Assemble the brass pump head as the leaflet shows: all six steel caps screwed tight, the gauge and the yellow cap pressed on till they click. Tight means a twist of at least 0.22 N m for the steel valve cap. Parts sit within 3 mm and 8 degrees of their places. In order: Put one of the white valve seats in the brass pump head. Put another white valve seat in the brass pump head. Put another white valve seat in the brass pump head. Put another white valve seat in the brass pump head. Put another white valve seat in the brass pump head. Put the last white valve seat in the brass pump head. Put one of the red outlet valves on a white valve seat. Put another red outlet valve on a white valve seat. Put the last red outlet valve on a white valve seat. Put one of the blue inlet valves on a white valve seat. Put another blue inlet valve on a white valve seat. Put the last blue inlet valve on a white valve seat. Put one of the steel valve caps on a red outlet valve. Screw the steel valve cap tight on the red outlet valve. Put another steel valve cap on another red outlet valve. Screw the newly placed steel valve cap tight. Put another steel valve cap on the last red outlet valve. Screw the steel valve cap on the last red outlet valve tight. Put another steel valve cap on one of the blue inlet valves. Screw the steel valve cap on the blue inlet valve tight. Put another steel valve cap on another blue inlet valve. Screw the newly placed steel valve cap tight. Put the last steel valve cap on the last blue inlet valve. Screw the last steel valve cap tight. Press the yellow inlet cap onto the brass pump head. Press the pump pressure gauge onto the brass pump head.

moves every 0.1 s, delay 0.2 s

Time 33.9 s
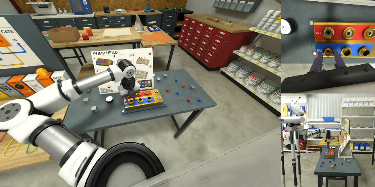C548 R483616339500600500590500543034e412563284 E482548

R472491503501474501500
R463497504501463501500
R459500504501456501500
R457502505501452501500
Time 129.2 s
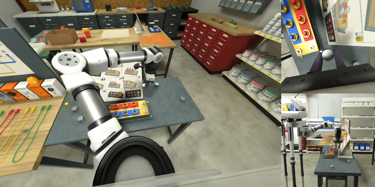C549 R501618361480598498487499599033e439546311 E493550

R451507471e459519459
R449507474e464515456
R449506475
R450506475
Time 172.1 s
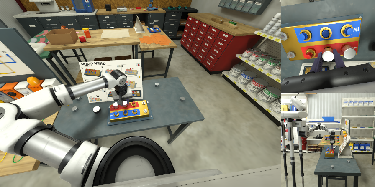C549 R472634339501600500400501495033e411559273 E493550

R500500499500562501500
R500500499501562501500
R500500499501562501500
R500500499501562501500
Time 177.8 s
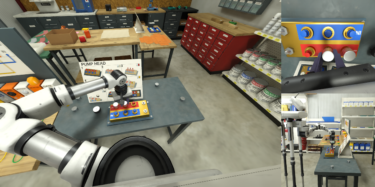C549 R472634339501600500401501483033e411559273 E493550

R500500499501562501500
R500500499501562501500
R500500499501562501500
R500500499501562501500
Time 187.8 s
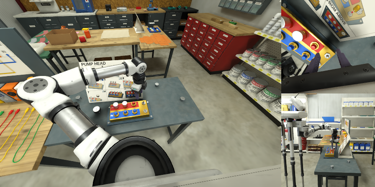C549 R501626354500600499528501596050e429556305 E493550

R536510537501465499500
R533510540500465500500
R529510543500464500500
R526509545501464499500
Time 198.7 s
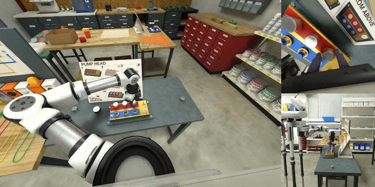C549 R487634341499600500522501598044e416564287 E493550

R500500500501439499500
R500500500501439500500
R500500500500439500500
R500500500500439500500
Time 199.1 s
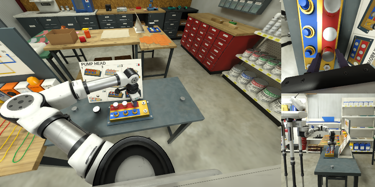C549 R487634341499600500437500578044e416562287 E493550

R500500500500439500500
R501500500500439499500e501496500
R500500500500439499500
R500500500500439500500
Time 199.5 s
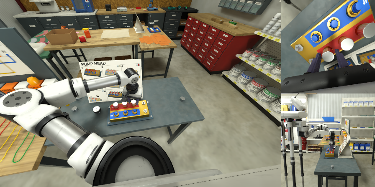C549 R487634341500600499400500499044e417559287 E493550

R500500500500439500500
R500500500501439500500
R500500500500439500500e502493500
R500500500500441500500
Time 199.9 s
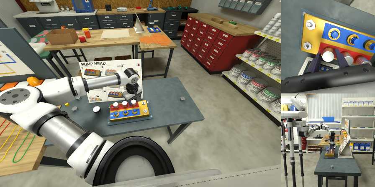C549 R487634341500600500438500421044e418555287 E493550

R500500500500451500500
R500500500500464500478
R500500500500481499500
R500500500500493500500
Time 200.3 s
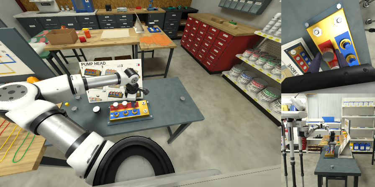C549 R487634341500600500505500400044e419552287 E493550

hold
hold
hold
hold
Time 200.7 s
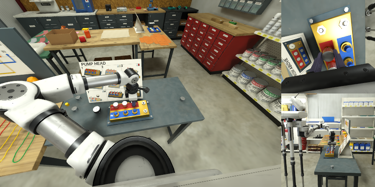C549 R487634341500600500512500401033e419551287 E493550

hold
R500500500500513500500
R500500500500527500500
R500500500500542500500
R500500500500554500500
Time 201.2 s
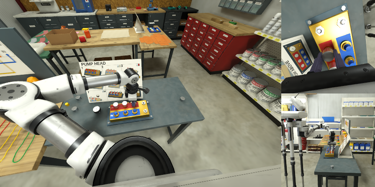C549 R487634341500600500493500400033e418552287 E493550

R500500500500560500500
R500500500500561500500e497512500
R500500500500561501500
R500500500501561501500
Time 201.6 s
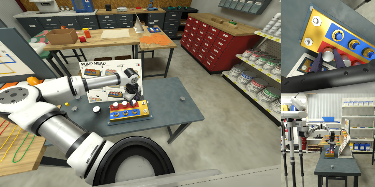C549 R487634341500600500421500439033e417556287 E493550

R500500500500561500500
R500500500500561500500
R500500500500561501500
R500500500500561501500
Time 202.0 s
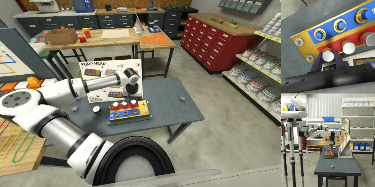C549 R487634341500600500403500523033e416560287 E493550

R500500500500561501500
R500500500500561501500
R500500500501561501500e497510499
R500500500501561500500
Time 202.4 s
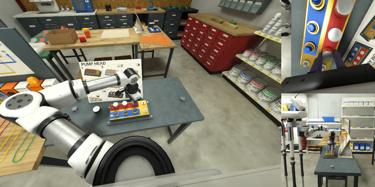C549 R487634341500600499457501590033e416562287 E493550

R500500500501561500500
R500500500501561501500
R500500500501561501500
R500500500501561500500
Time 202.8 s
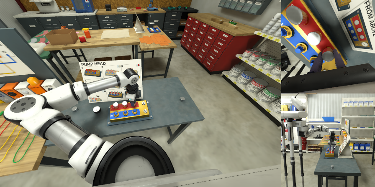C549 R487634341500600500544500590033e415566287 E493550

R500500500500561500500
R500500500500561500500
R500500500500561500500
R500500500500559500511e499506499
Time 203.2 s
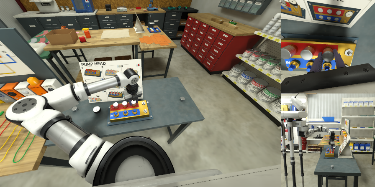C549 R487634341500600500597500522033e415567287 E493550

R500500500500549500500
R500500500500534500500
R500500500501507500500
R500500500501481500500
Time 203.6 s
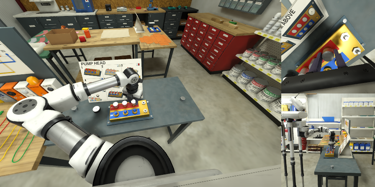C549 R487633341500600499589500454044e415568287 E493550

R500500500500459500500
R500500500499446500500
R500500500500440500500e499500500
R500500500500439500500
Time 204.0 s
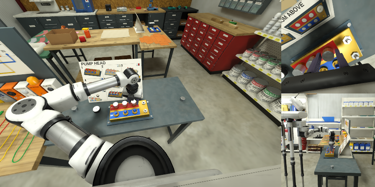C549 R487633341500600500600500502044e415566287 E493550

R500500500500439499500
R500500500500439499500
R500500500500439500500
R500500500500439500500
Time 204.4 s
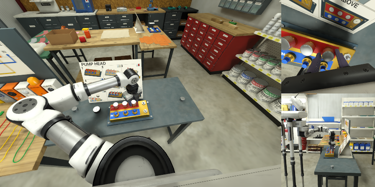C549 R487634341500600500561500579044e415566287 E493550

R500500500500439499500
R500500500500439499500
R500500500500439500500
R500500500500439500500
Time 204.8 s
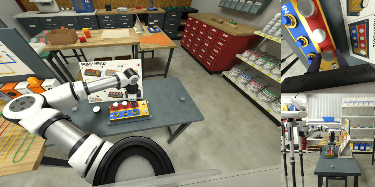C549 R487634341500600500476500597044e416564287 E493550

R500500500500439499500
R500500500500438499500e500498499
R500500500500438500500
R500500500500439500500
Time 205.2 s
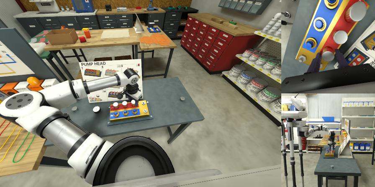C549 R487634341500600500409500541044e416561287 E493550

R500500500500440500500
R500500500500439500500
R500500500500439500500
R500500500500439499500
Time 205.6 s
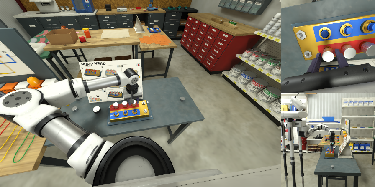C549 R487634341500600500411500455044e417558287 E493550

R500500500500439499500
R500499500500441500500e502493500
R500500500500451500500
R500500500500465500478
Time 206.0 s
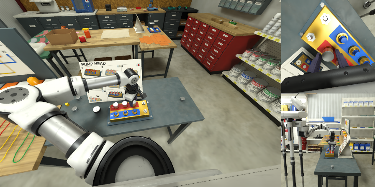C549 R487634341500600500479500402044e418554287 E493550

R500500500500481500500
R501500500500493500500
hold
R500500500
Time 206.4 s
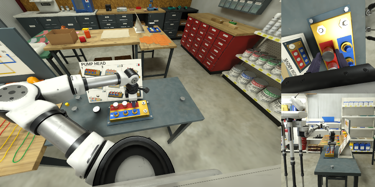C549 R487634341500600500512500401043e418553287 E493550

hold
hold
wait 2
R500500500500512500500
R500500500500527500500
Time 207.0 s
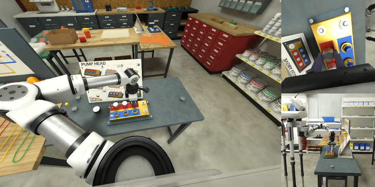C549 R487634341500600500512500401033e418553287 E493550

R500500500500543500500
R500500500500554500500
R499500500500560501500
R500500500500561501500
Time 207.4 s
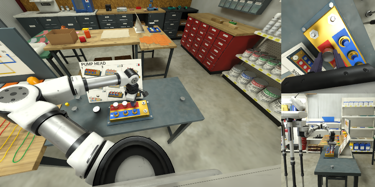C549 R487634341500600500456500410033e418555287 E493550

R500500500500561500500e496512499
R500500500500561500500
R500500500500561500500
R500500500500561500500
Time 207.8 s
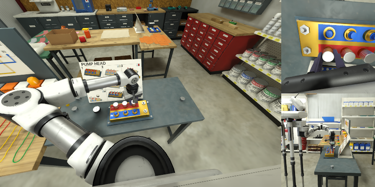C549 R487634341500600500402500478033e417559287 E493550

R500500500500561500500
R500500500500561500500
R500500500500561500500
R500500500501561501500
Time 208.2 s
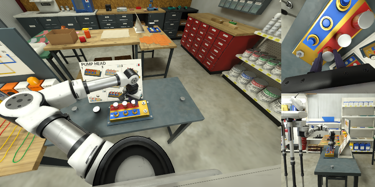C549 R487634341500600500422500562033e416562287 E493550

R500500500501561501500
R500500500500561501500e498509500
R500500500500561501500
R500500500501562501500
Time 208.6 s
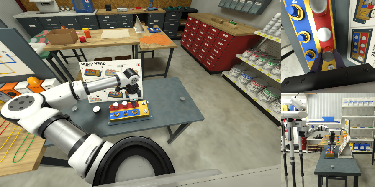C549 R487634341500600500499500600033e416565287 E493550

R500500500501562501500
R500500500501561501500
R500500500501561500500
R500500499501561500500
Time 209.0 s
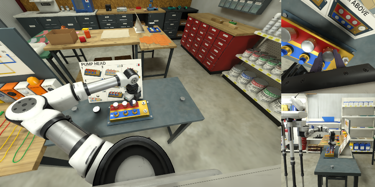C549 R487634341500600499578500563033e415566287 E493550

R500500499501561500500
R500500499500559500512
R500500499500549500500
R500500499500533500500
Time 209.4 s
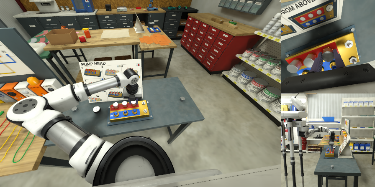C549 R487634341500600500598500479033e415568287 E493550

R500500499500507500500
R500500499500481500500e500502500
R500500500500459500500
R500500501500446500500
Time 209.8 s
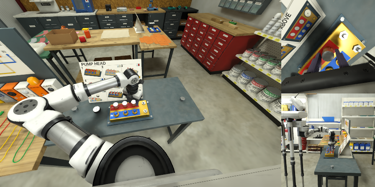C549 R487634341500600500594500465045e415568287 E493550

R500500501500440500500
R500500500500439500500
R500500500500439500500
R500500500500439499500e500499499
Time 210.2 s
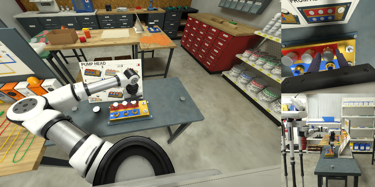C549 R487635341500600500589500546045e415566287 E493550

R500500500500439499500
R500500500500439499500
R500500500500439500500
R500500500500439500500
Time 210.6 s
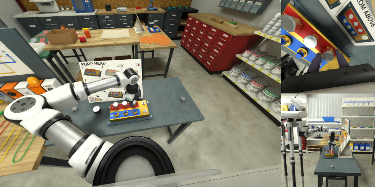C549 R487634341500600500520500598045e416565287 E493550

R500500500500439500500e500497500
R500500500500439499500
R500500500500439499500
R500500500500439500500
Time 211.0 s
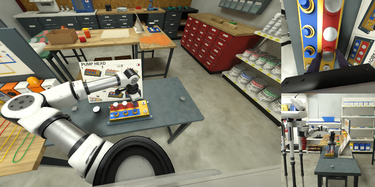C549 R487635341500600500436500577045e416563287 E493550

R500500500500439500500
R500500500500439500500
R500500500500439500500
R500500500500442500500
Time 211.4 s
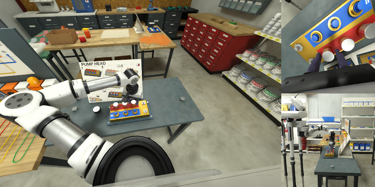C549 R487635341500600500400500498045e416560287 E493550

R500499500500452500500e500497499
R500499500500465499478
R500500500500480499500
hold
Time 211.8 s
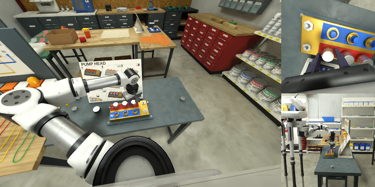C549 R487634341500600500425500433045e417558287 E493550

hold
hold
hold
hold
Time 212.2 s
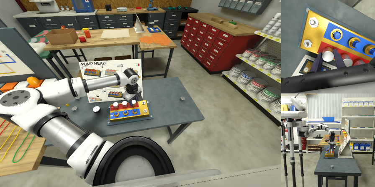C549 R487634341500600500430500429033e417557287 E493550

hold
R500500500500511501500
R500500500500524501500
R500500500500537501500
R500500500500548501500
R500500500500553501500
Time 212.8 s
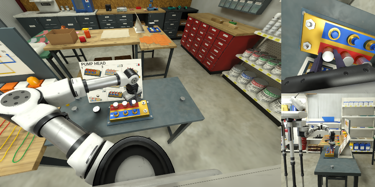C549 R487634341500600500415500447033e417558287 E493550

R500500500500554501500
R500500500500554501500
R500500500500554501500
R500500500500554501500
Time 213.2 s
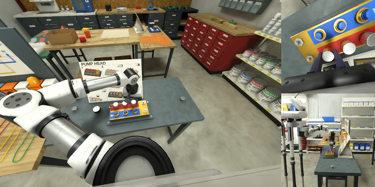C549 R487634341500600500402501521033e416561287 E493550

R500500500501554501500
R500500500501554501500
R500500500501554501500
R500500500501554501500e499506500
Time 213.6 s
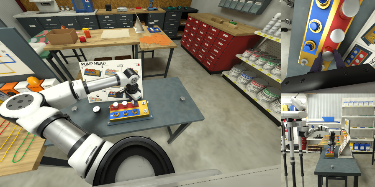C549 R487634341500600499446501584033e416563287 E493550

R500500500501554501500
R500500500501554500500
R500500500501553500500
R500500500501543500500
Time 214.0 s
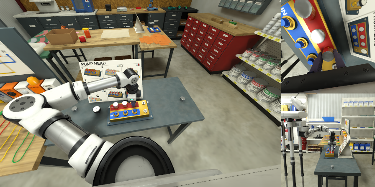C549 R487634341500600499522501597033e416565287 E493550

R500500500501532500500
R500500500501521500500
R500500500501514500500
R500500500501511500500
